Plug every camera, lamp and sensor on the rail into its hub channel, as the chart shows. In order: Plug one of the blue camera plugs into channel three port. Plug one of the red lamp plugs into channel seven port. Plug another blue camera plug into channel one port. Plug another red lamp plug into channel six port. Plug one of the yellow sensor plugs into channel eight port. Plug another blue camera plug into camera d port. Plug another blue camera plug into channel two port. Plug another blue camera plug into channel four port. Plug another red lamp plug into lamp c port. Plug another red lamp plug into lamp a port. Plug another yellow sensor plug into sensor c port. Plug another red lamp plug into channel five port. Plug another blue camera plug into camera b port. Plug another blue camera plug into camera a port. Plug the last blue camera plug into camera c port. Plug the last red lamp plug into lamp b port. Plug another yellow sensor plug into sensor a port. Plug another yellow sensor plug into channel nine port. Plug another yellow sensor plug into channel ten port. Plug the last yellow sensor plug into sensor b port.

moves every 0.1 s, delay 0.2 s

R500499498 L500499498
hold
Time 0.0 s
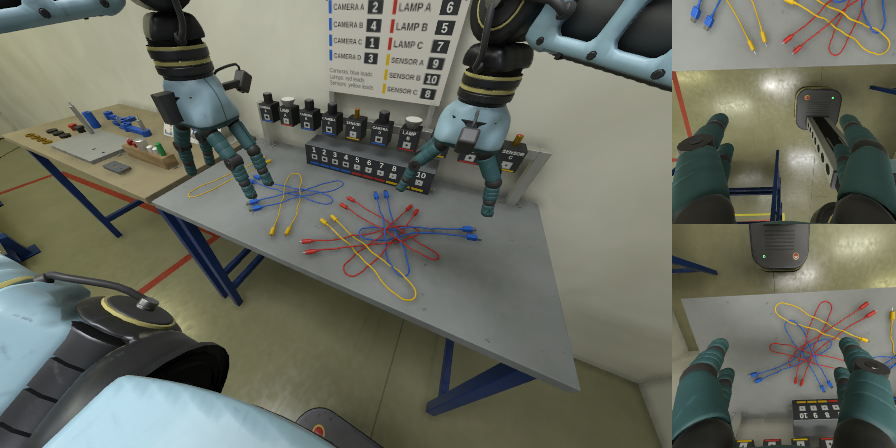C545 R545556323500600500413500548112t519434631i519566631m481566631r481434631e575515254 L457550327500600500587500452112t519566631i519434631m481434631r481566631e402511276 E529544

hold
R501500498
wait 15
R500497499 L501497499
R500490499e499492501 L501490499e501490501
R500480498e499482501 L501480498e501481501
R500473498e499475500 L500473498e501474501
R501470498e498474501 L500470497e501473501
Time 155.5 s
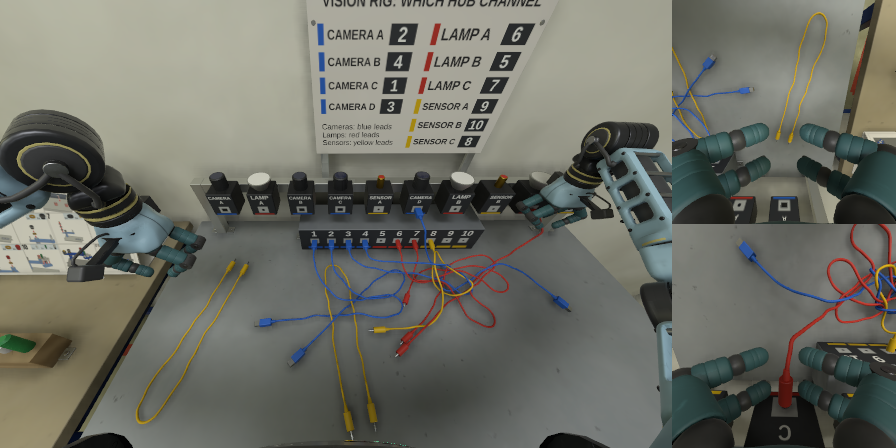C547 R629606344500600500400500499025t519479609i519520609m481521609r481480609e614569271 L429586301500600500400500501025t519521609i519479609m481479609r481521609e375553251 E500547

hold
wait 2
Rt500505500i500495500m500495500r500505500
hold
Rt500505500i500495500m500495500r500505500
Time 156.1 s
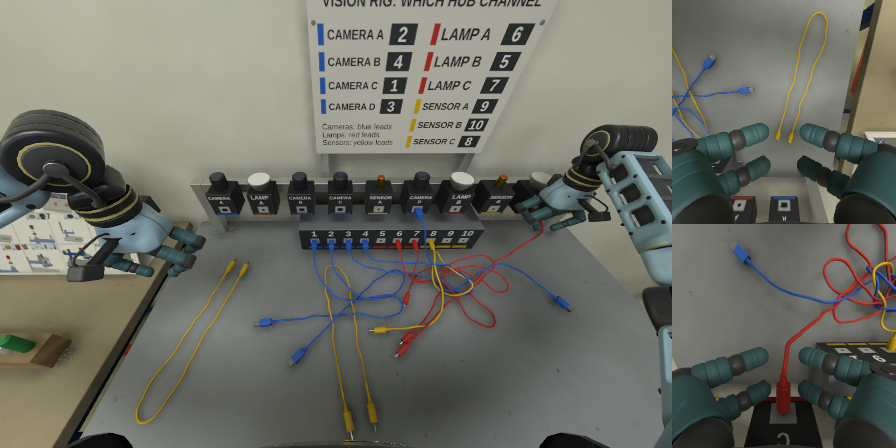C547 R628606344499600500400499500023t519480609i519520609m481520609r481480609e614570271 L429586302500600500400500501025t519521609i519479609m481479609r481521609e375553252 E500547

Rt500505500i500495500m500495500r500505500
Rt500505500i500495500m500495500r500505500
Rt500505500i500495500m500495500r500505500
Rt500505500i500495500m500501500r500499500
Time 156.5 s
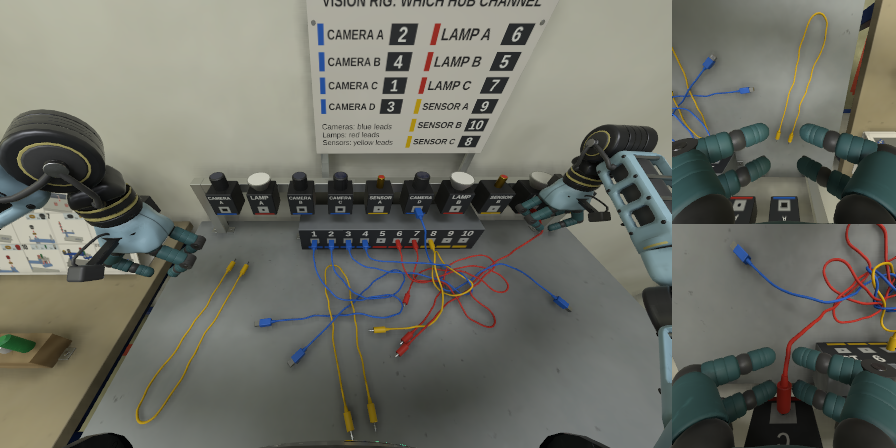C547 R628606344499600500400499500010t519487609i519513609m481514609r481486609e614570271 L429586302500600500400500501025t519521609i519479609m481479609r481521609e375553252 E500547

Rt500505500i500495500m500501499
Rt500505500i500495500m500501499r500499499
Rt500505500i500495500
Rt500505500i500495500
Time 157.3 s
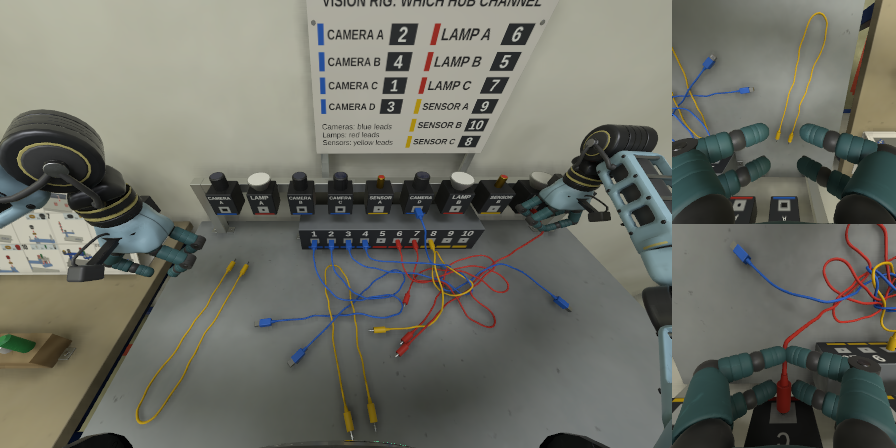C547 R628606344499600500400499500000t519495612i519508612m481515609r481485609e614570271 L429586301500600500400500501025t519521609i519479609m481479609r481521609e375553251 E500547

Rt500513486i500480479m500482486r500518485
Rt500514486i500479478m500482485r500518484
Rm500483486r500518485
Ri500480480
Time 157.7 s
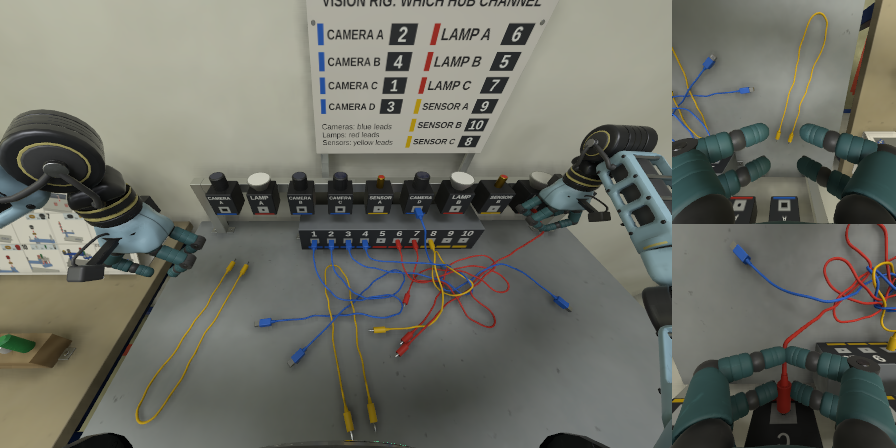C547 R628607344499600500400499500000t519496610i519507610m481511607r481488608e614570271 L429586301500600500400500501025t519521609i519479609m481479609r481521609e375553251 E500547

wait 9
R499499502
R499499505
R499499508
R499499510500500499500
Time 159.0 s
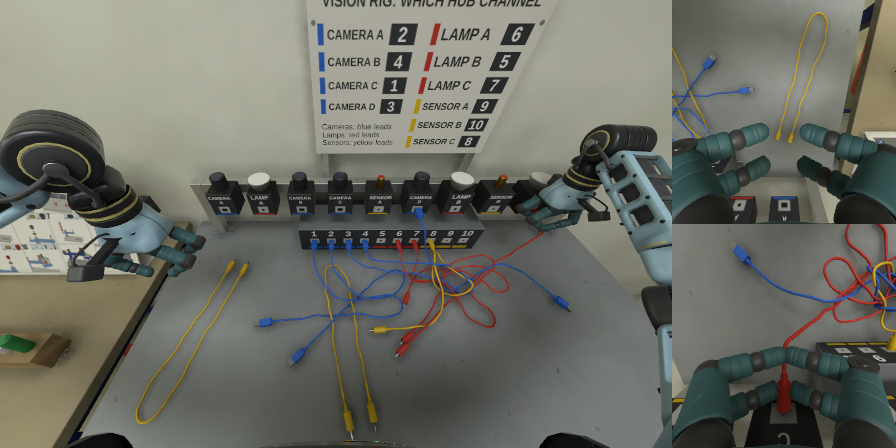C547 R628606344499600500400499500000t519496610i519507610m481511608r481488608e613570272 L429586302500600500400500501025t519521609i519479609m481479609r481521609e375553252 E500547

hold
hold
hold
hold
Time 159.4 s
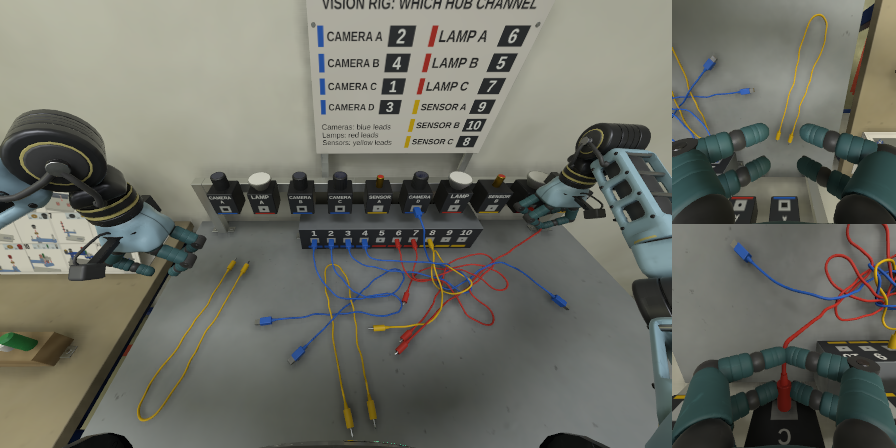C547 R628606347500600500400500500000t519496610i519507610m481512608r481488608e612569275 L429586302500600500400500501025t519521609i519479609m481479609r481521609e375553253 E500547

hold
R499500502
R498498498t500509490i500485484m500487489r500514488
R498489492500499500500t500497496i500498494m500497497r500503496
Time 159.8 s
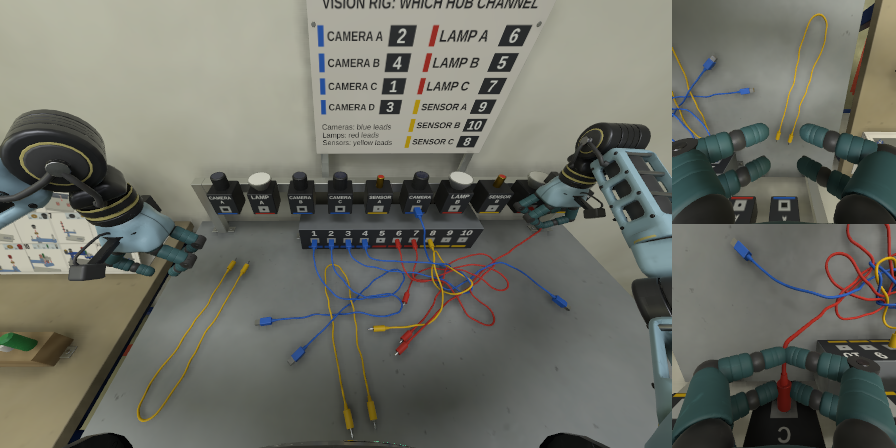C547 R628606346500600500400500500000t519496610i519507610m481512608r481488608e612569275 L429586302500600500400500501025t519521609i519479609m481479609r481521609e375553253 E500547

R496479484500496500500t500488499i500511498m500507501r500493500
R490473476500483500500t500488500i500514500m500509502r500492501e516491480
R483474469500469500500t500487502i500514502m500510502r500491502e520485474
R478484471499459501500t500493501i500507501m500505501r500495501
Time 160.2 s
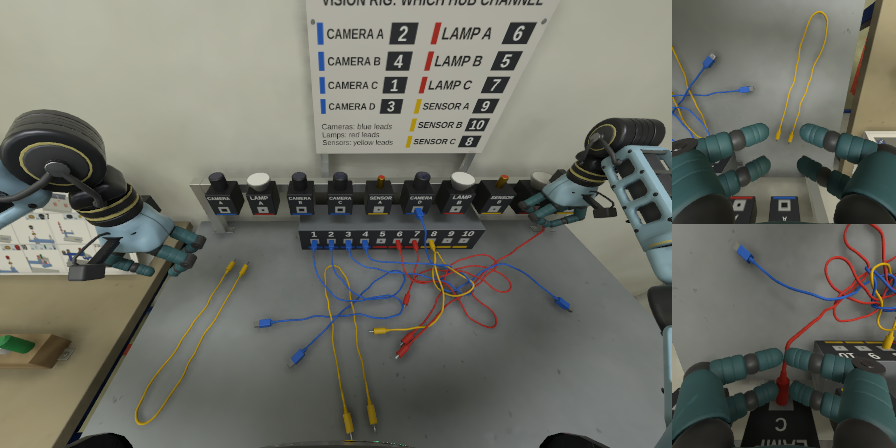C547 R627601341501600501400501494011t519486608i519514608m481516608r481484608e616568267 L429586301500600500400500501025t519521609i519479609m481479609r481521609e375553251 E500547

R475493476498455501500r500498500
R474499481498453501500
R474501483499453501500
R474500482499453501500
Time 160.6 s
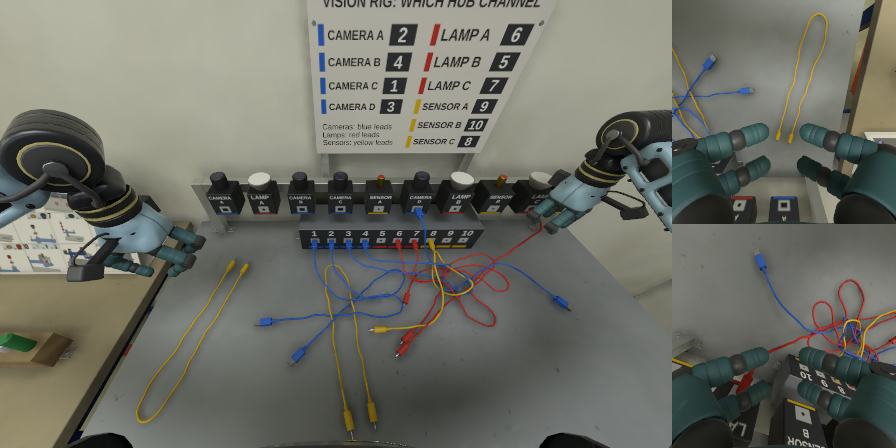C547 R619597333501600500417501444025t519479609i519521609m481521609r481479609e621565260 L429586302500600500400500501025t519521609i519479609m481479609r481521609e375553252 E500547

R474500481499452501500
R474500481499452501500
R474500482499452501500
R474500482499453501500
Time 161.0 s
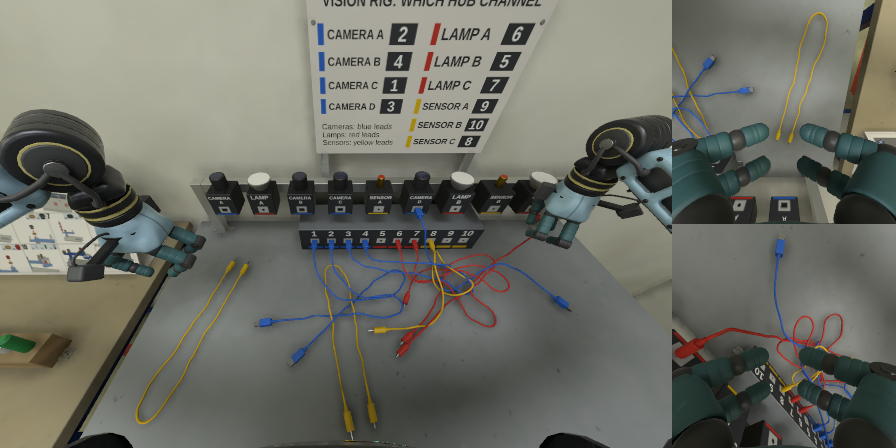C547 R610597327501600500462501408025t519479609i519521609m481521609r481479609e623564255 L429586302500600500400500501025t519521609i519479609m481479609r481521609e375553252 E500547

R474500482499453501500
R474500482500453501500
R474500482500452501500
R475500482499453501500
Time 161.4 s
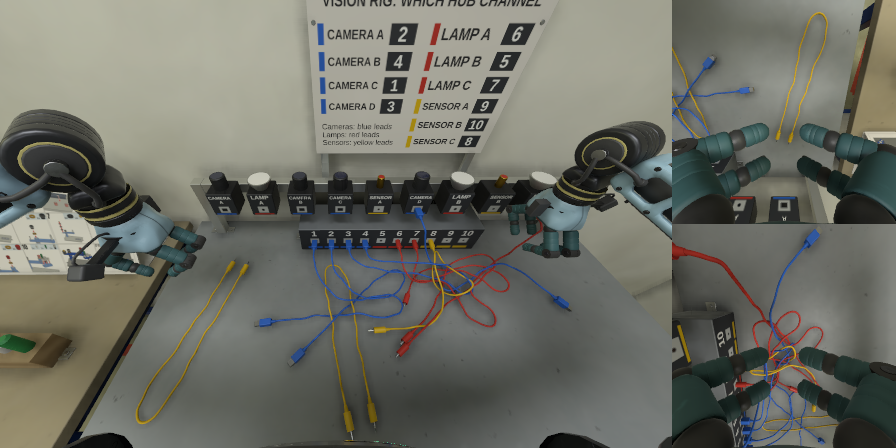C547 R600597321501600500519500402025t519479609i519521609m481521609r481479609e625562251 L429586302500600500400500501025t519521609i519479609m481479609r481521609e375553252 E500547

R474500482499453501500
R476500484499456501500
R478500485500460501500
R484500488500469501500
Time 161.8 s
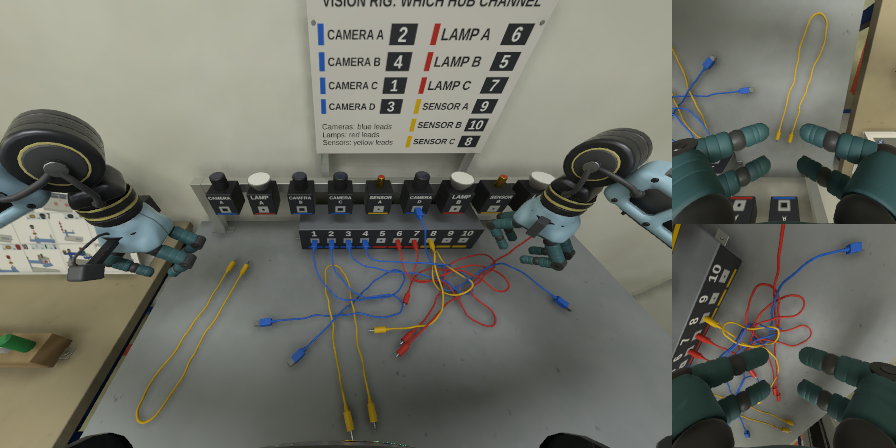C547 R591597315501600500569500428025t519479609i519521609m481521609r481479609e625561250 L429586302500600500400500501025t519521609i519479609m481479609r481521609e375553252 E500547

R489500491500479500500
hold
hold
R499499499500499501500
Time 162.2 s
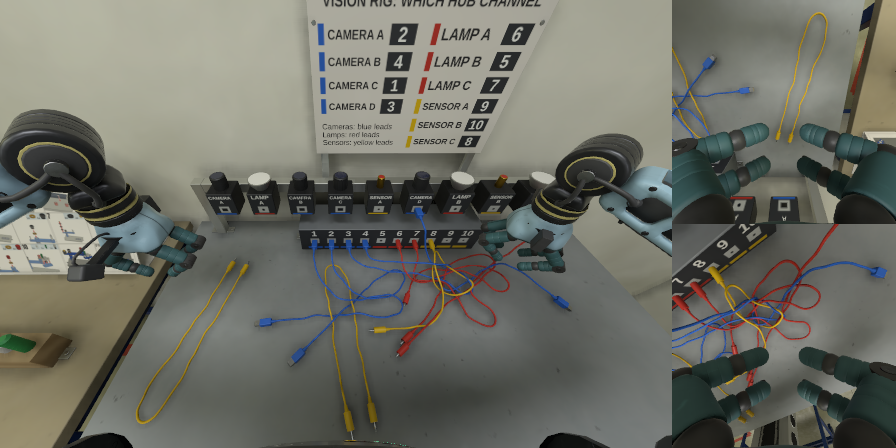C547 R587597312501600500588500452025t519479609i519521609m481521609r481479609e625561249 L429586302500600500400500501025t519521609i519479609m481479609r481521609e375553252 E500547

hold
hold
B500501500
B499508500
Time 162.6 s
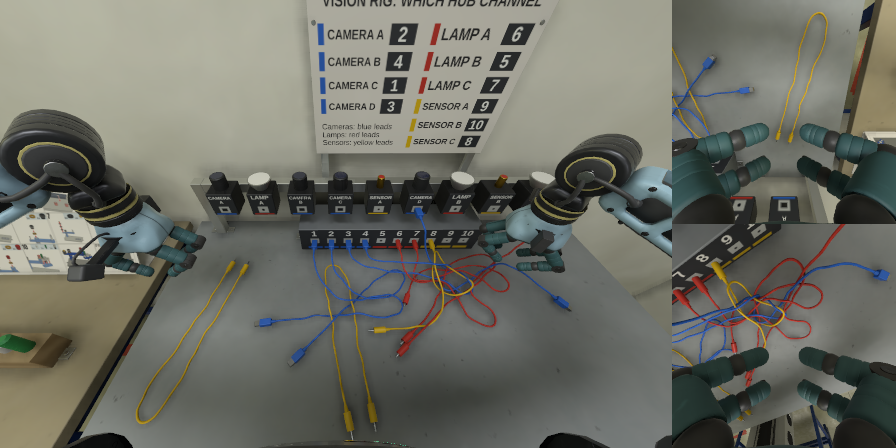C547 R586597312500600500588500453025t519479609i519521609m481521609r481479609e625561249 L429586302500600500400500501025t519521609i519479609m481479609r481521609e375553252 E500547

B498522500
B496536501
B495546501
R493497498500500499500 B494550501
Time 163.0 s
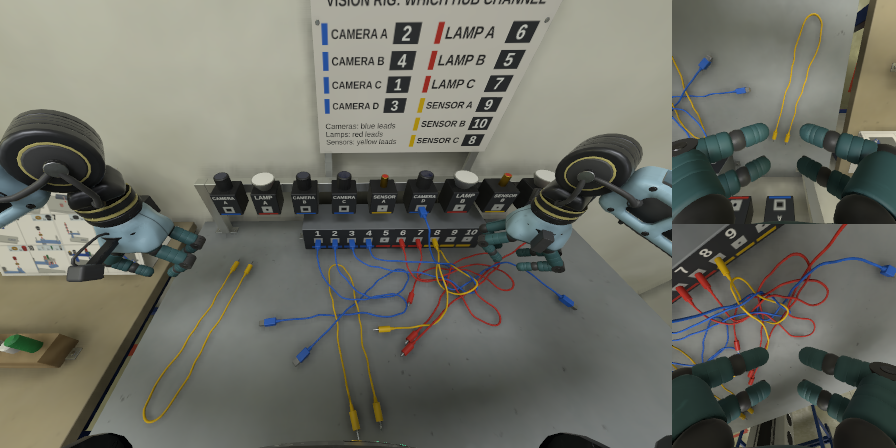C547 R585598312499600500588501453025t519479609i519521609m481521609r481479609e623561249 L428586301499600500400499501025t519521609i519479609m481479609r481521609e372553251 E500547

B494550501
B495544501
B497533500
B498519500
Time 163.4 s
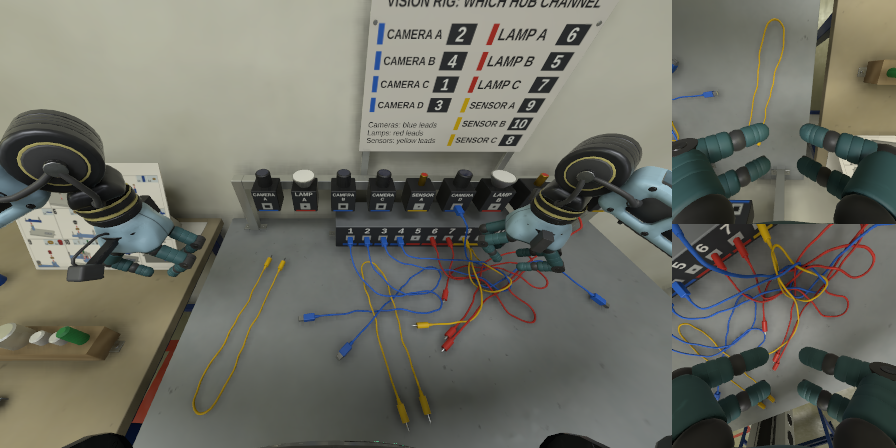C547 R587597312500600500588500453025t519479609i519521609m481521609r481479609e627561249 L429586302501600500400501501025t519521609i519479609m481479609r481521609e377553252 E500547

hold
hold
hold
hold
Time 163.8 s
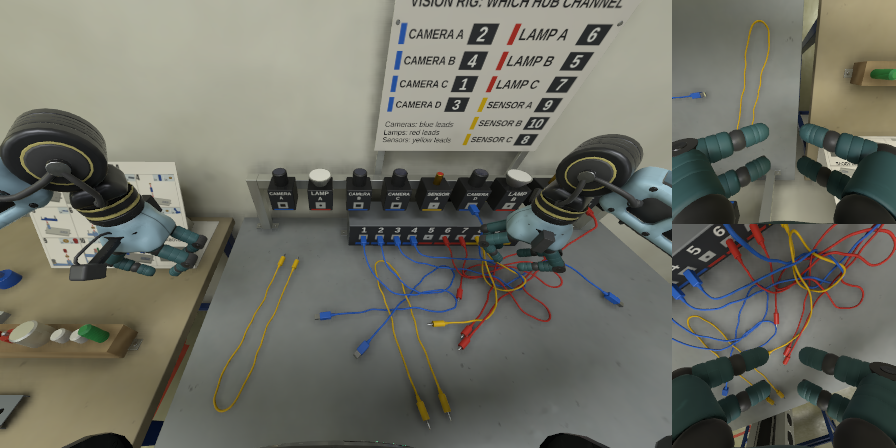C547 R587597312500600500588500453025t519479609i519521609m481521609r481479609e626561249 L429586302500600500400500501025t519521609i519479609m481479609r481521609e376553252 E500547

hold
hold
hold
hold
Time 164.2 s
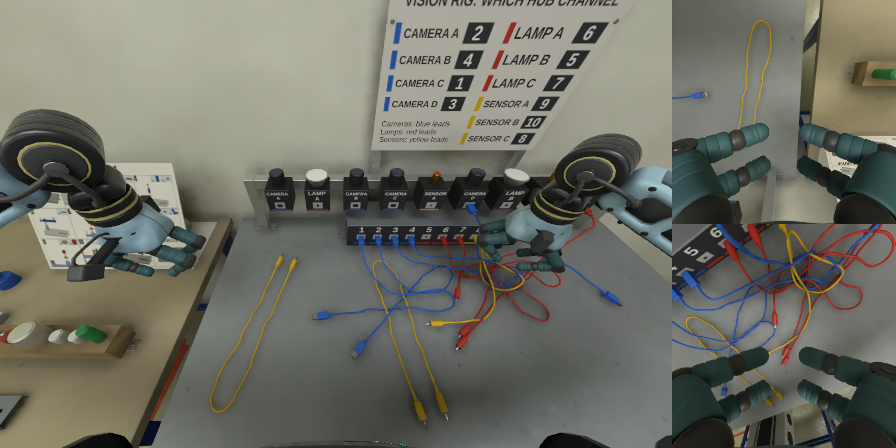C547 R586597312500600500588500453025t519479609i519521609m481521609r481479609e626561249 L429586302500600500400500501025t519521609i519479609m481479609r481521609e376553252 E500547

hold
R501500499
hold
hold
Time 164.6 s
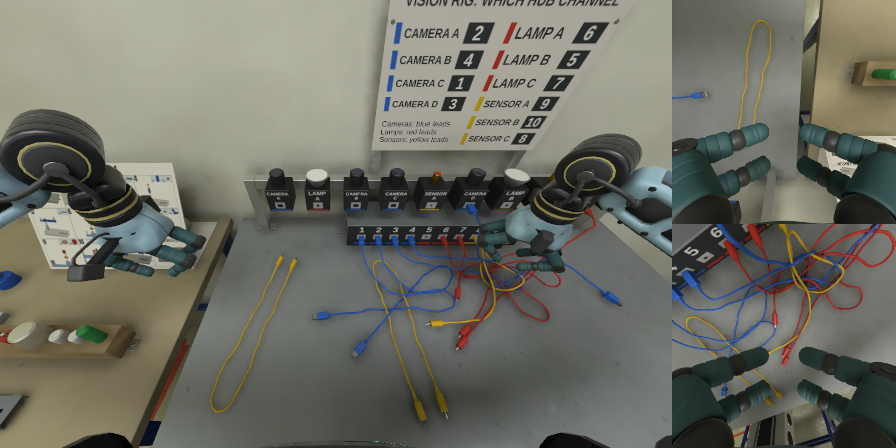C547 R586597312500600500588500453025t519479609i519521609m481521609r481479609e625561249 L429586302500600500400500501025t519521609i519479609m481479609r481521609e375553252 E500547

R499509502
R499520505
R499535509500499500500
R499546513
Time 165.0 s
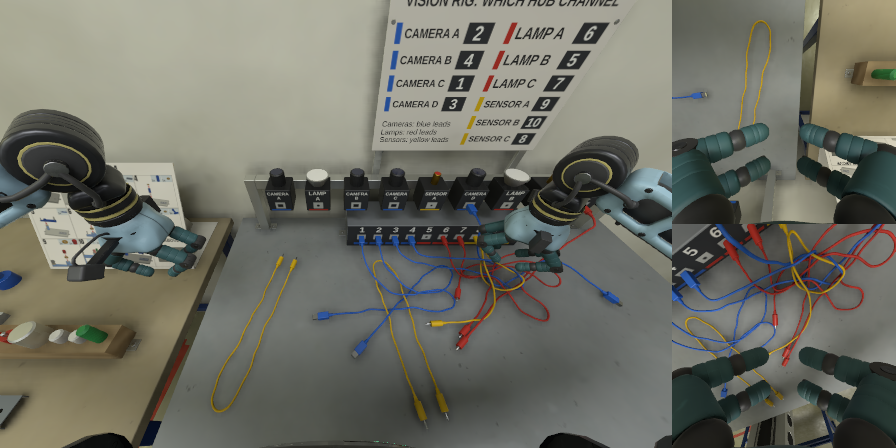C547 R586600313500600500588500453025t519479609i519521609m481521609r481479609e625562250 L429586302500600500400500501025t519521609i519479609m481479609r481521609e375553252 E500547

R499552515501498500500
R499554515
R499552514501498500500
R499547512
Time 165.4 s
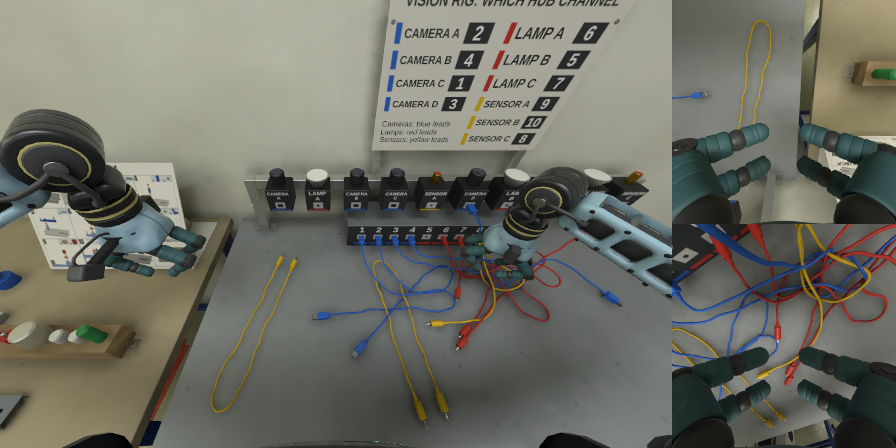C547 R586618319500600499589500454025t519479609i519521609m481521609r481479609e624568252 L429586302500600500400500501025t519521609i519479609m481479609r481521609e375553252 E500547

R499535509
R499523506
R500512503
hold
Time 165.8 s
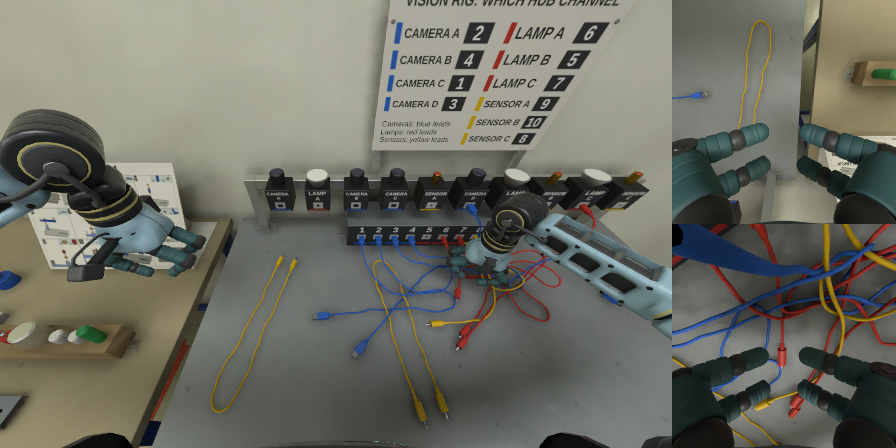C547 R586632322500600499590500455025t519479609i519521609m481521609r481479609e621574255 L429586302500600500400500501025t519521609i519479609m481479609r481521609e375553252 E500547

hold
R500500499
hold
hold
hold
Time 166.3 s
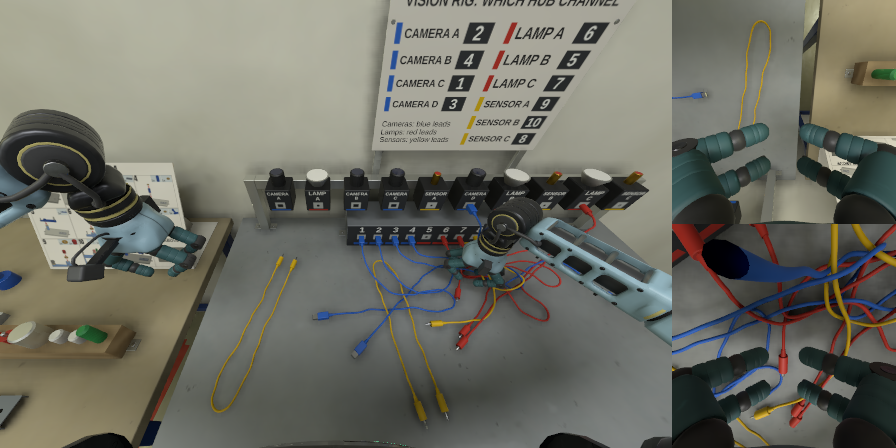C547 R586633323500600500590500455025t519479609i519521609m481521609r481479609e621574255 L429586302500600500400500501025t519521609i519479609m481479609r481521609e375553252 E500547

R501505497500505500500
R501511495500510500500
R502514494500512499500
R502513494500510499500
R501514496500507500500
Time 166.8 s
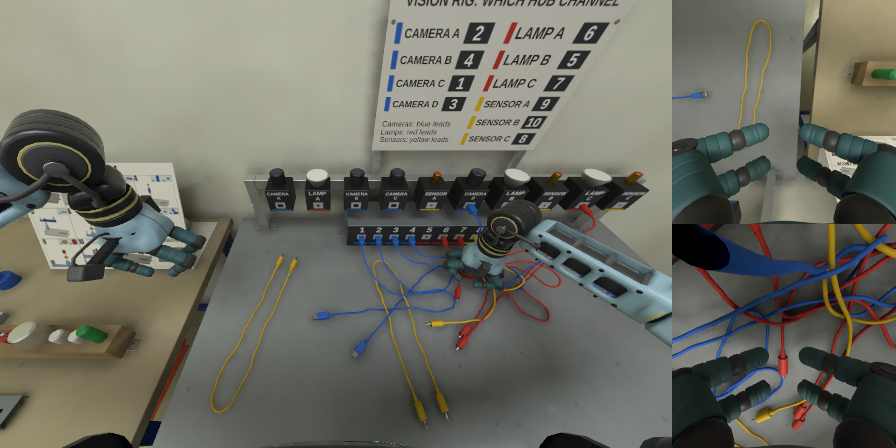C547 R586636322500600500586500449025t519479609i519521609m481521609r481479609e621575254 L429586302500600500400500501025t519521609i519479609m481479609r481521609e375553252 E500547

R500516498
R500519499
R500519499
R500516499
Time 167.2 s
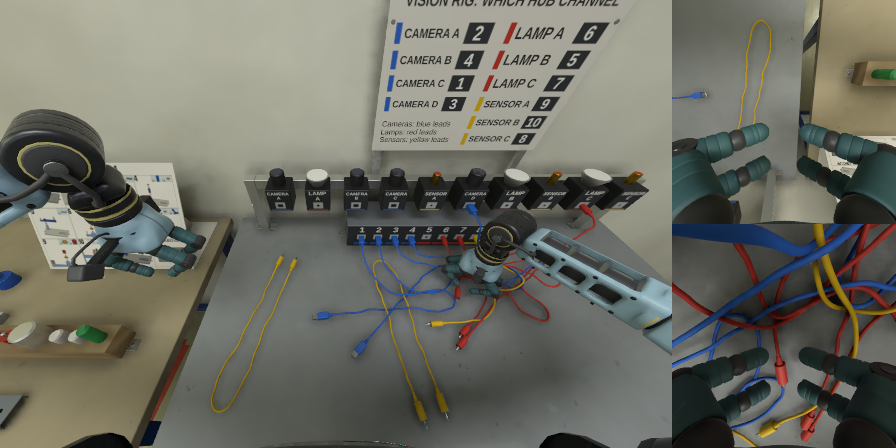C547 R587641321500600500582500442025t519479609i519521609m481521609r481479609e621576254 L429586302500600500400500501025t519521609i519479609m481479609r481521609e375553252 E500547

R500513499
R500508498
hold
hold
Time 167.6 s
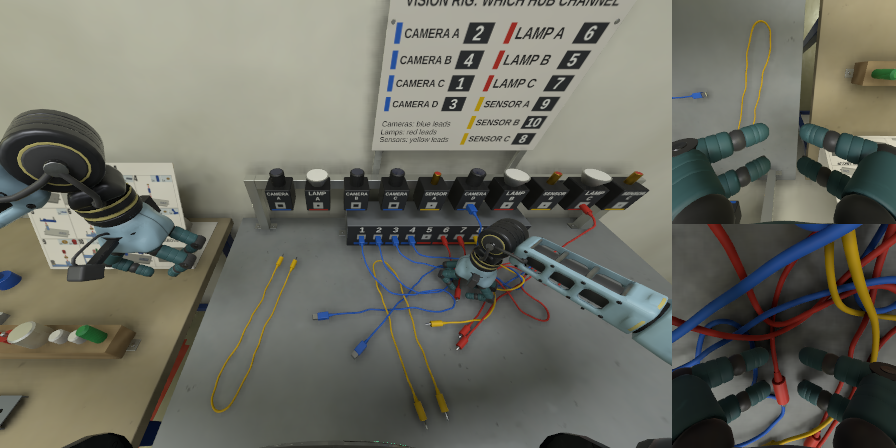C547 R587647321500600500582500442025t519480609i519521609m481521609r481479609e620578254 L429586302500600500400500501025t519521609i519479609m481479609r481521609e375553252 E500547

hold
Rt500505500i500495500m500495500r500505500
hold
hold
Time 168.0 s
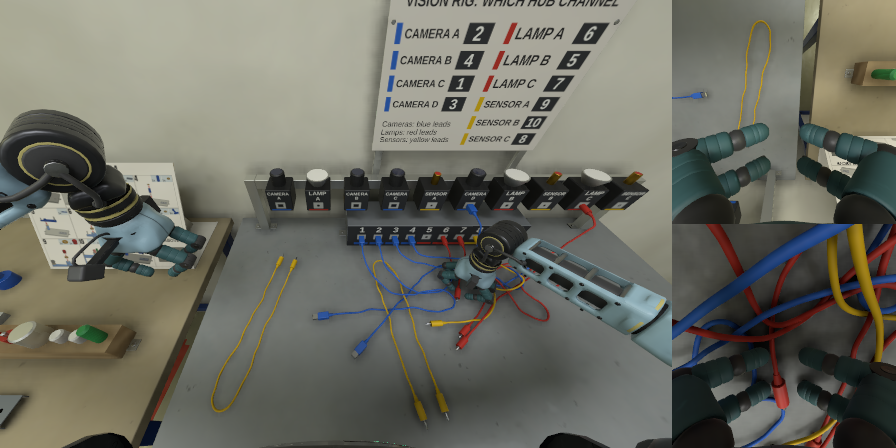C547 R587647321500600500582500442023t519481609i519520609m481520609r481480609e620578254 L429586302500600500400500501025t519521609i519479609m481479609r481521609e375553252 E500547

Rt500504501i500496501m500496501r500504501
Rt500504501i500496501m500496501r500504501
Rt500504501i500496501m500496501r500504501
Rt500505500i500495500m500500501
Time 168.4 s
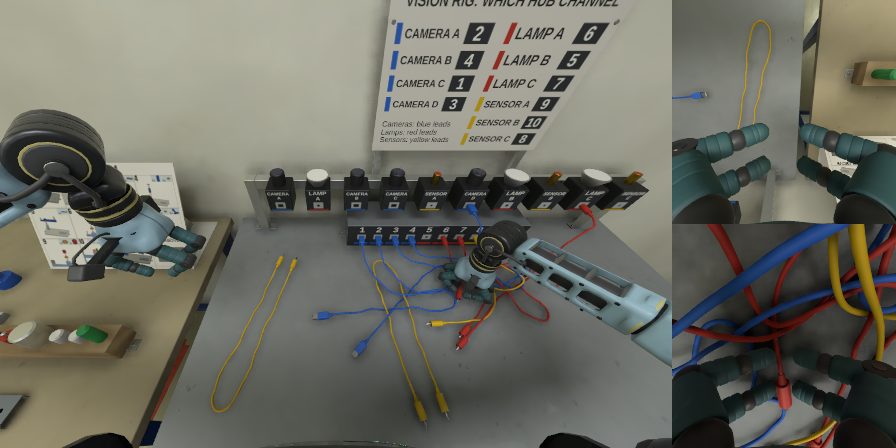C547 R587647321500600500582500442011t519487609i519514609m481514609r481486609e620578254 L429586302500600500400500501025t519521609i519479609m481479609r481521609e375553252 E500547

Rt500505500i500495500m500501500r500499500
Rt500505500i500495500
Rt500505500i500495500
Rt500505500i500495500
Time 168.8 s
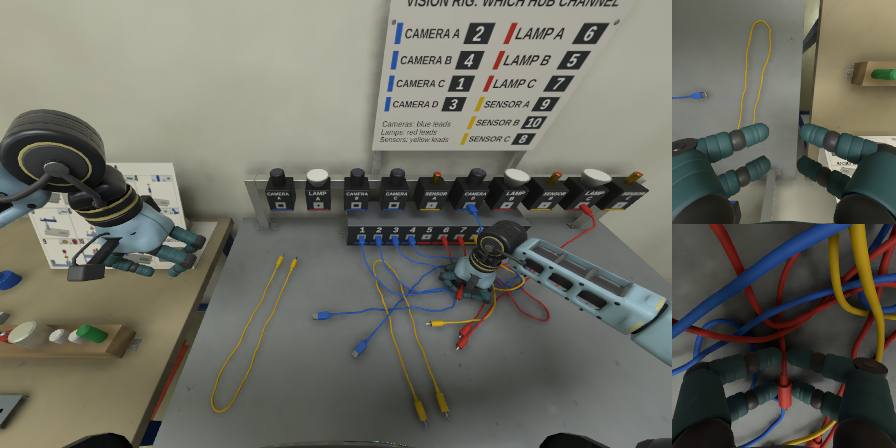C547 R587647321500600500582500442001t519492609i519509609m481514609r481486609e620578254 L429586302500600500400500501025t519521609i519479609m481479609r481521609e375553252 E500547

Rt500503498i500496497m500496498r500504498
Rt500507493i500488490m500488492r500513492
Rt500512488i500482483m500482485r500518485
R501501499t500513489i500481483m500482485r500518485
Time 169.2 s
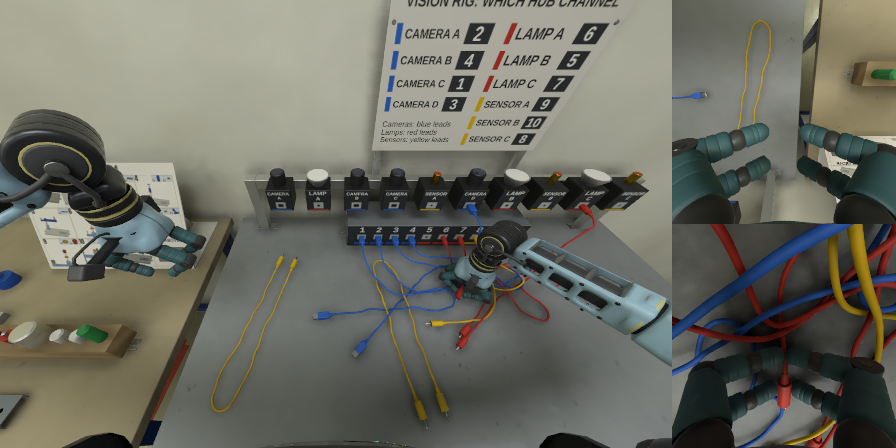C547 R587647321500600500582500442000t519493609i519508609m481513608r481488608e620578254 L429586302500600500400500501025t519521609i519479609m481479609r481521609e375553252 E500547

R500497499t500512490
R500493499i500484486
R500486499
R500480499
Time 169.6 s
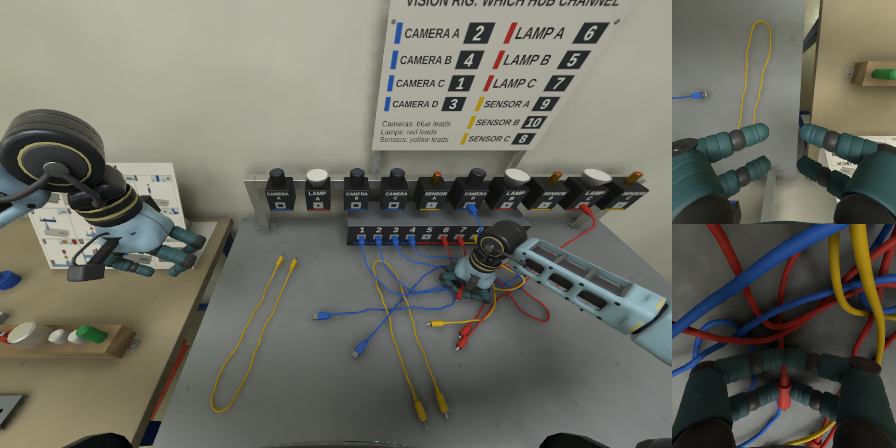C547 R587647321500600500582500442000t519495607i519506607m481512607r481489607e620578254 L429586302500600500400500501025t519521609i519479609m481479609r481521609e375553252 E500547

R500479499
R500482499
R500488499
hold
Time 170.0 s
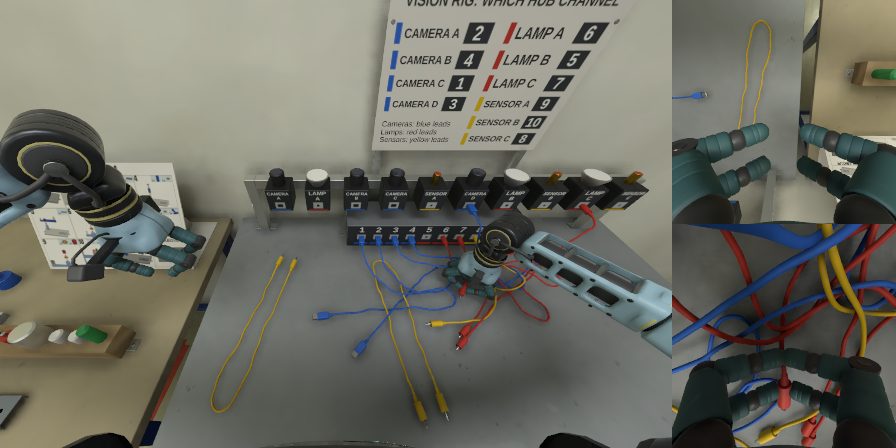C547 R586640321500600500582500442000t519495607i519506607m481512607r481489607e621575253 L429586302500600500400500501025t519521609i519479609m481479609r481521609e375553252 E500547

R500498500
hold
hold
hold
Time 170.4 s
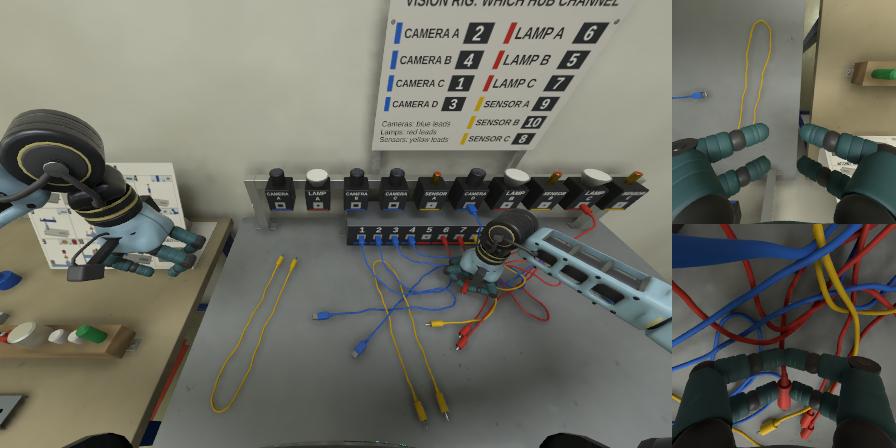C547 R586639321500600500582500442000t519495607i519506607m481512607r481489607e621575253 L429586302500600500400500501025t519521609i519479609m481479609r481521609e375553252 E500547

hold
hold
R500500500
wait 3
R489496493500508500500
R476493486500517500500
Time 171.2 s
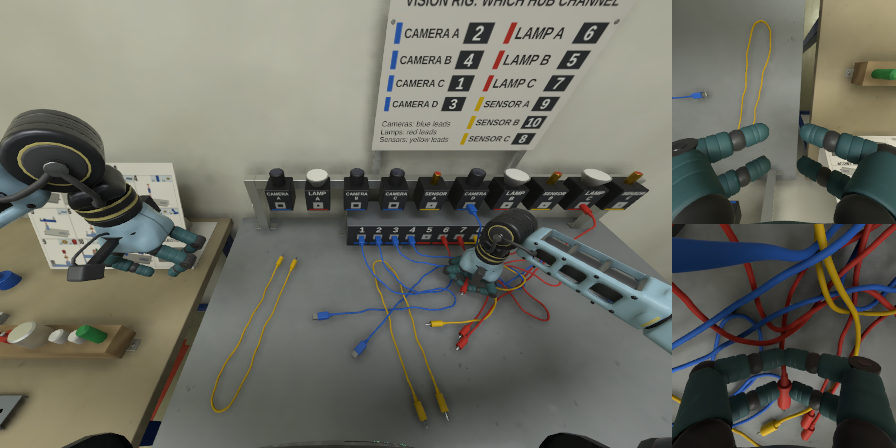C547 R587639321500600500582500442000t519495607i519506607m481512607r481489607e621575254 L429586302500600500400500501025t519521609i519479609m481479609r481521609e375553252 E500547

R459489478500529500500
R446485473500537500500
R438482474500543500500
R436481480500545500500
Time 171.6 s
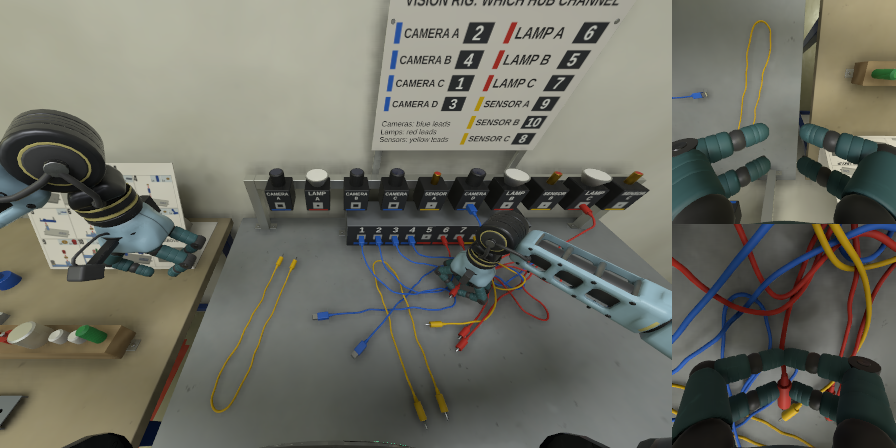C547 R574636315500600500561500420000t519495607i519506607m481511607r481489607e620577254 L429586302500600500400500501025t519521609i519479609m481479609r481521609e375553252 E500547

R436479490500546500500
R437478499500546500500e465522541
R437477506500547500500e462508549
R438477509500546500500e462493552
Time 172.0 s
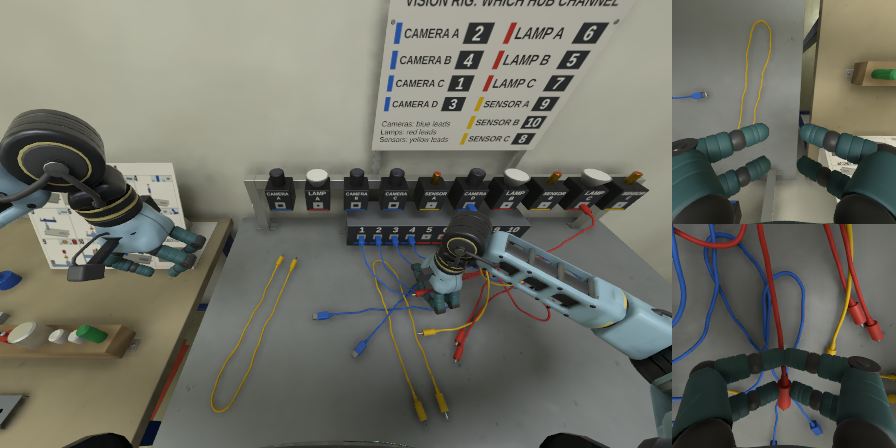C547 R552629311500600500509500400000t519495607i519505607m481511607r481489607e611585265 L429586302500600500400500501025t519521609i519479609m481479609r481521609e375553252 E500547

R439477510500545501500e461483550
R443477509500543501500i500484485e461478545
R455481506500535501500e468478534
R468487504500525501500e477482523
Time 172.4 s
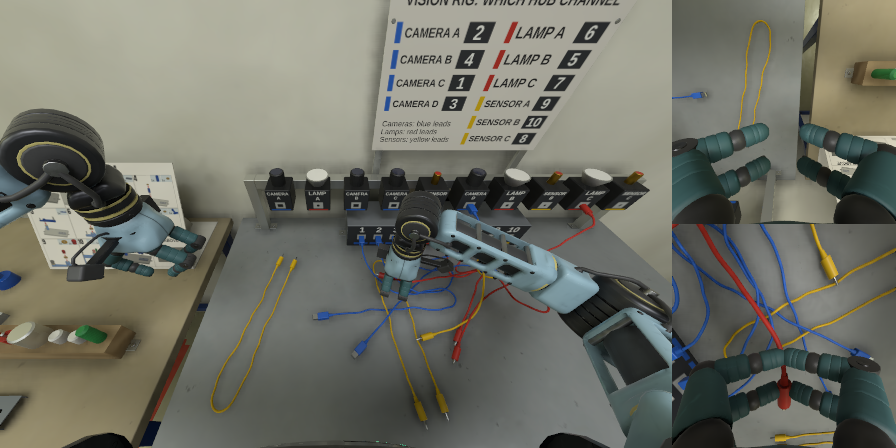C547 R530621314500600500455500411000t519495607i519505607m481511607r481489607e598581282 L429586301500600500400500501025t519521609i519479609m481479609r481521609e375553252 E500547

R483493502500514501500e488489512
hold
R499498499
hold
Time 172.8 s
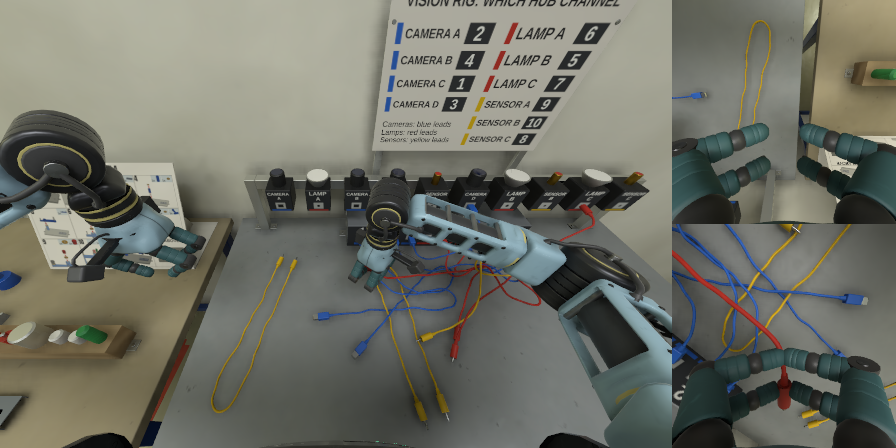C547 R522618316500600500436500423000t519495607i519505607m481511607r481489607e592576288 L429586301500600500400500501025t519521609i519479609m481479609r481521609e375553251 E500547

hold
hold
R494496503501505500500e494493506
R486491507501511500500e488487511
